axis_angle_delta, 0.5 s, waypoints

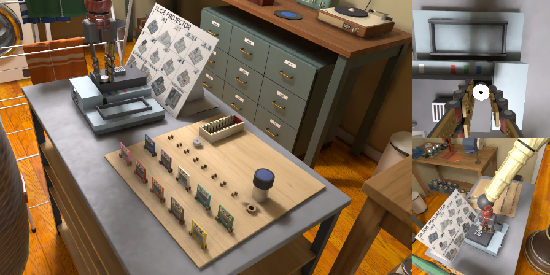R 494 486 128, 0 -1 -100, -99 -13 0, 25. Base. Camera 226 -590 671, 44 69 -58, 87 -48 10

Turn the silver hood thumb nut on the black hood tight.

position: 0.0 -0.1 0.0; rotation: -0.06 0.28 0.96 0.3; gripper: 4.0
base: 0.0 0.0 0.0
